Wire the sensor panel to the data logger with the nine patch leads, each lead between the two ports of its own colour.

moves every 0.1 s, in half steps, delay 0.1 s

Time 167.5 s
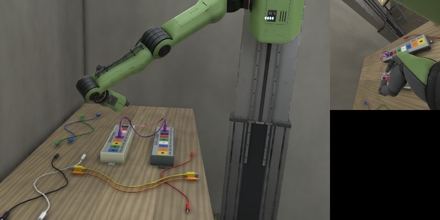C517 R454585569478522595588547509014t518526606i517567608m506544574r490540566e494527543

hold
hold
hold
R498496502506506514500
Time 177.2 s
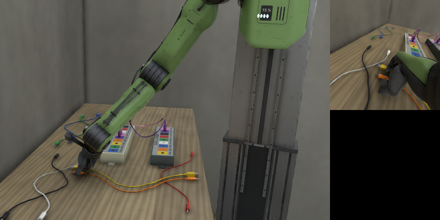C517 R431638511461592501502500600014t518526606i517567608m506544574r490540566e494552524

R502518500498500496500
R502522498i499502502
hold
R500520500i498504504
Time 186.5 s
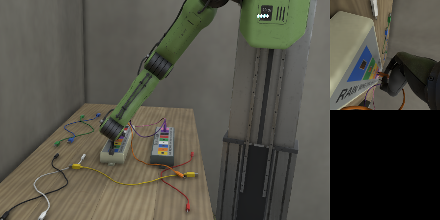C517 R457623572547538580414499551002t518534606i519557607m506546563r490543556e497546546

R502510498500504500500t502510495i502491495
Rt502512495i502489494
Rt502513494i502487493
Rt502515492i503486491
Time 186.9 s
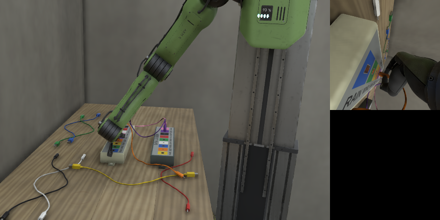C517 R458624572549538578415499553001t518535606i518557607m506546563r490543556e496547543

R500502500500500500500t503519489i504482487m500499500
R500508500498502500500t503522486i503478483
R500512500498504500500i505478484
R502514500498504500500t505523486
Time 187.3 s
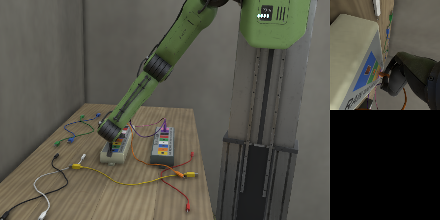C517 R458625572550539578416499554000t517536606i519557607m506545563r490543556e496547542

R502514500498504500500
R502512500
Rt504523485i505478485
R500510500498500498500
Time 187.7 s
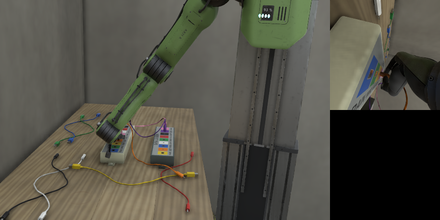C517 R458626572552539576418499557000t516536605i518557607m506545563r490543556e496548539

hold
hold
R500506500500500498500t504517490i504483489
R498502500t501506497i501493497
Rt500499500i500501500
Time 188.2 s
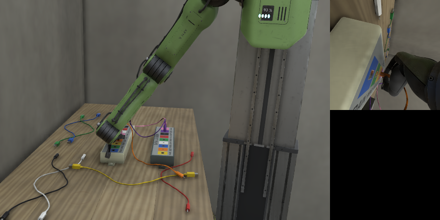C517 R458626572552539576418499557000t515536605i518557608m506545563r490543556e496549539

R500502500500500498500t500498500i500502500
Rt501497500i500503500
Rt501496500i500503500
Rt501491501i499509500m500499505r500498504
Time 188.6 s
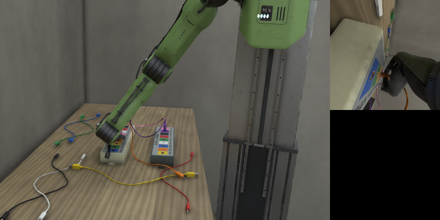C517 R458626572552539576418499557004t514533606i518560608m506545563r490543556e496549539

R500498498t502493501i499507500m500499506r500499505
R496492490502502500500t502497500m500500506r500499505
R490482482504504502500m500500506r500499505
R484466476508508504500m500500505r500499505
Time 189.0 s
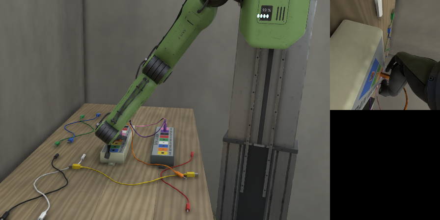C517 R457626571553538576418499558015t517525607i517567608m506544568r490542561e495549538

R480448474514512504500m500500504r500499504
R480426476522522504500
R486412480528532502500
R488420486524538498500
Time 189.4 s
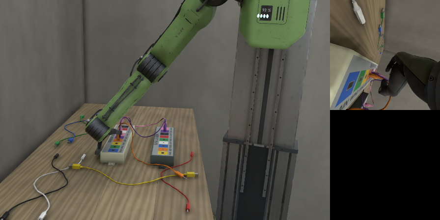C517 R453615566559532574425490565014t517526606i517568608m506544574r490540566e490547535

R494436492518542494500
R498442494510542494500
R498442494506540496500
R498446492500532494500
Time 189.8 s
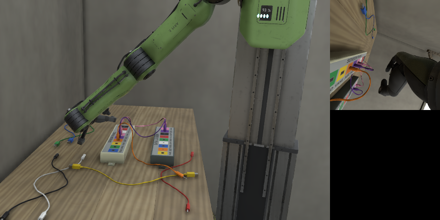C517 R452599563580521556447482583014t517526606i517568608m506544574r490540566e480542521

R498456492496524492500
R498478496496510494500
R500496500498500496500
R500502500
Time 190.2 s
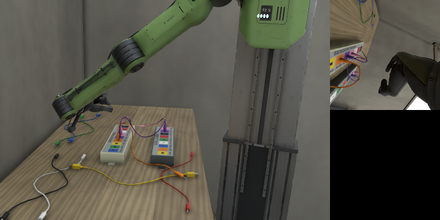C517 R452590561590518540462485591014t517526606i517568608m506544574r490540566e474536514

R500502500
hold
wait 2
Rt501498505i499504506
Rt501488514i498515515
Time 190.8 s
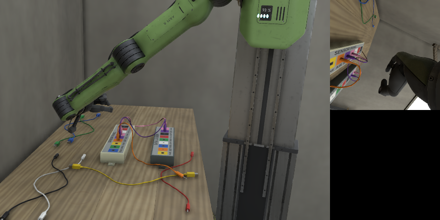C517 R452590561589517541461486591014t517526606i517568608m506544574r490540566e474536514

Rt500474518i498529516
Rt500468512i499531508
Rt499475503
Rt498487498i501508498
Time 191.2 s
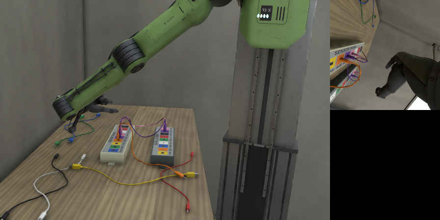C517 R452590561589517541461486591054t518502625i515598625m506544574r490540566e474536514

Rt497494498
hold
Rt499499500i500503499
hold
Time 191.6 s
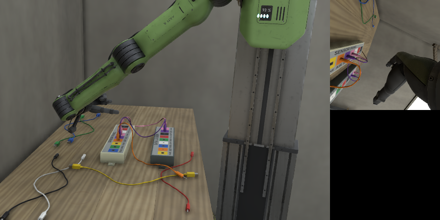C517 R452590561589517541461486591070t515488623i516602625m506544574r490540566e474536514

hold
R474502514494490504500t500511502i499492501
R444504526488478510500t500513501i499488501
R414500531484468516500t500514501i500489500
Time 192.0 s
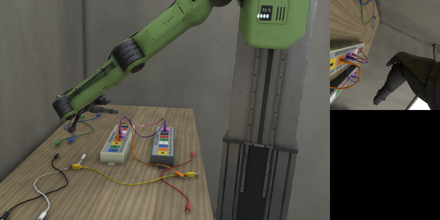C517 R450591562588519544458487590068t515490623i515601625m506544574r490540566e474536515

R392496527480460520500
R382490511480454518500i500492499
R386486491484450514500t500502498i500488500
R400484475490446510500t500508499i500488500
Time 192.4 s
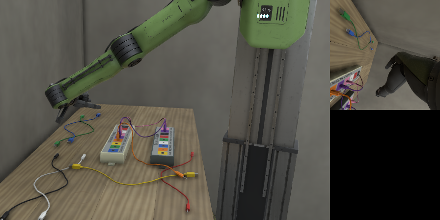C517 R428590568569536562436492576047t515504625i515588625m506544574r490540566e471532521

R418486467496442504500t500510500i500488500
R440490466500440500500t500511500i500489500
R456490472504440496500t500511500i500495500
R468492476506440492500t500509500i500496500
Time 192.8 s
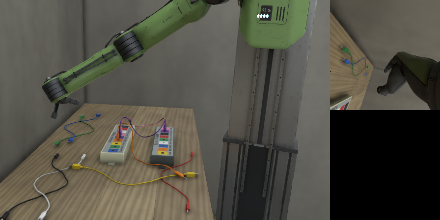C517 R408587563536542583410492543029t515514624i515572625m507544574r490540566e472529533

R474492480508442490500t500501499i500495499
R480492480508442488500t501514497i502481495m500500498r500500498
R484492480510444484500t500502500i500499500m500500501r500500501
R490496478510444480500t501516497i502488497m500500499r500500499
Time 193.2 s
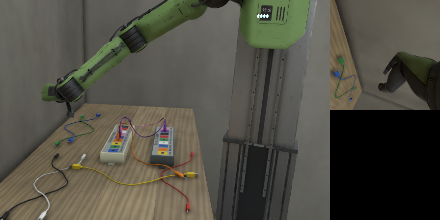C517 R400585559499536593400498499016t515523624i516563624m507544573r490540565e473521547

R494498478512446478500t500497501i499510502m500500501r500500501
R498502476512448476500
R500506474514450472500
R504512470516450470500
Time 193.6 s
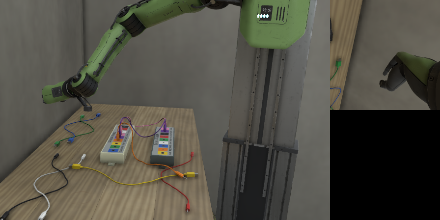C517 R397584553466531589410516460012t515528623i516565625m507544574r490540566e470507553

R504516466514452468500
R500522462508458468500
R492526458502464468500
R484528466492472468500
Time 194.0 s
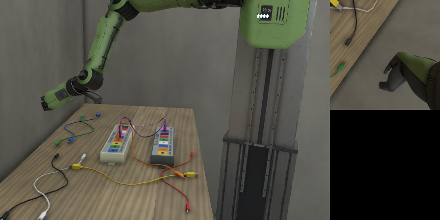C517 R397588545444534575436540434016t515525624i515568625m507544574r490540566e463494548

R480528476486480470500
R480524482482484472500
R484518486482484472500
R488512488482484470500
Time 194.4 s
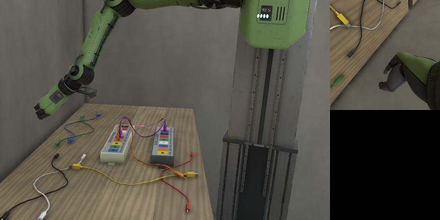C517 R393594539441553561459545421017t515525624i515568625m507544574r490540566e462492545

R494506490482486470500
R498500490482486472500
R502494492484486472500
R508488494484486472500
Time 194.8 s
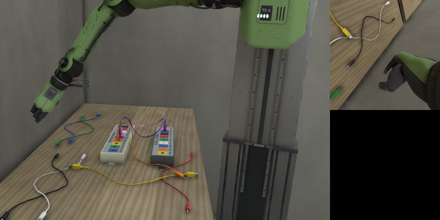C517 R391596536449572546478541412017t515525624i515568625m507544574r490540566e462492545

R512482494484486470500
R516478492482486470500
R522474486482484472500
R534484464482480476500
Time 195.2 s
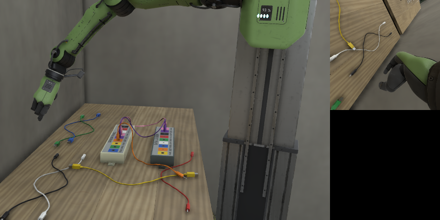C517 R394593534462587531496532405017t515525624i515568625m507544574r490540566e461492544

R546496440482478480500
R559508430482478482500
R565516435486480484500
R562514451490482484500
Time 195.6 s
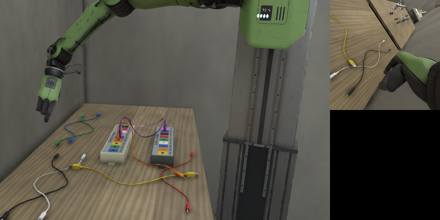C517 R403593522473595514515518403017t515525624i515568625m507544574r490540566e461492544

R550508470492484486500
R530502486
hold
hold
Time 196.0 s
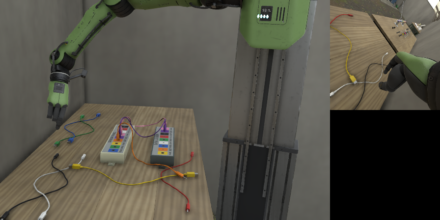C517 R414595514481598506527511404017t515525624i515568625m507544574r490540566e461492543

hold
hold
B493500505
B481500514
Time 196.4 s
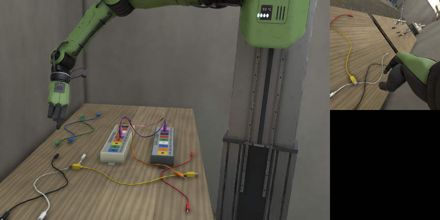C517 R414595514481598506527511404017t515525624i515568625m507544574r490540566e461492544

B468499525
B456499534
R504498506 B447498540
B441498544
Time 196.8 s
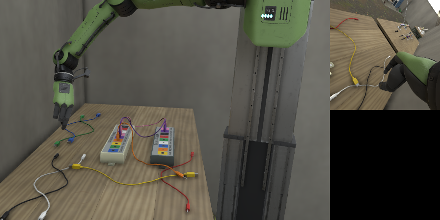C517 R419595515480598504534511407017t515525624i515568625m507544574r490540566e463492547

R500500500 B439497546
R498500498500498498500 B439497546
R500500498 B442498543
R500502500500500500500 B449498537
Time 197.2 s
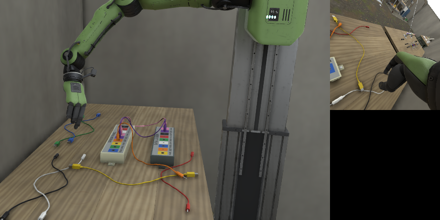C517 R428595517480598501548510413017t515525624i515568625m507544574r490540566e467492555

R500500500 B458498532
B469499523
R498500494 B482499512
R498502496
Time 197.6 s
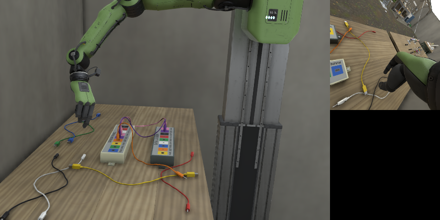C517 R433595520480598499555510417017t515525624i515568625m507544574r490540566e469492561

R500502496
hold
hold
hold
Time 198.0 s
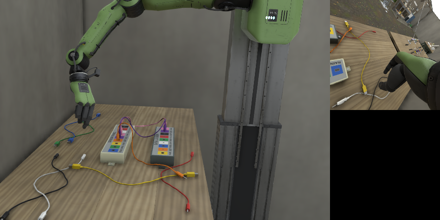C517 R433595520480598499555511417017t515525624i515568625m507544574r490540566e469492562

hold
hold
hold
R502512504504506504500 B500500500
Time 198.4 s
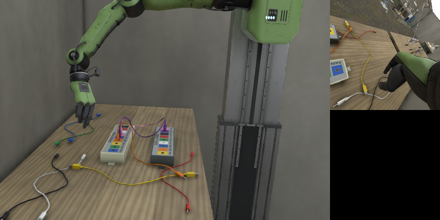C517 R433595520480598499555510417017t515525624i515568625m507544574r490540566e469492562

R504524510508510508500
R506532510508512514500
R504534504506512520500
R504532502506512524500
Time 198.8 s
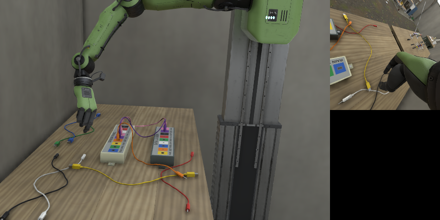C517 R433600522473596506548519414017t515525624i515568625m507544574r490540566e469492562

R504528500502514522500
R504528500492526516500
R502532502482536510500
R500534504476538502500
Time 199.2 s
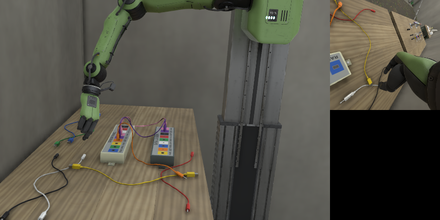C517 R434607522461592510530523407017t515525624i515568625m507544574r490540566e470495566

R500534502478534498500
R500532500482528498500
R500526498488520498500
R500514498494512498500
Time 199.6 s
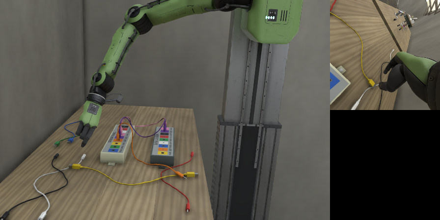C517 R434614523463593505507508401017t515525624i515568625m507544574r490540566e475508577

R500504498498504500500
hold
hold
R496506502498490506500
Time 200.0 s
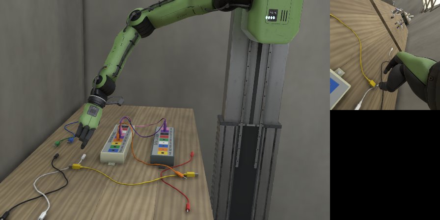C517 R434615522464593505504507400017t515525624i515568625m507544574r490540566e477511578

R492514502496482512500
R488522504494480516500
R486532504492482520500
R486546504492494518500
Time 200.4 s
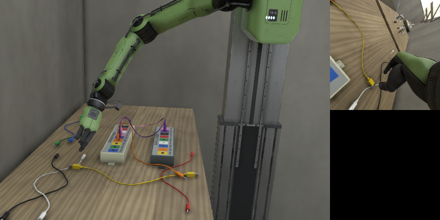C517 R431619522455589497516504401017t515525624i515568625m507544574r490540566e480517579

R490554502492508514500
R494550498494516508500
R498540496496518502500
R498530498498516500500
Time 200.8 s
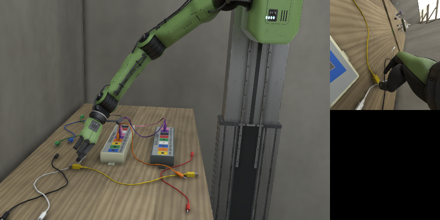C517 R429629523447585495510501400017t515525624i515568625m507544574r490540566e488532577

R500522500500514500500
R500518500
R500516500500504502500
R502514500500502502500
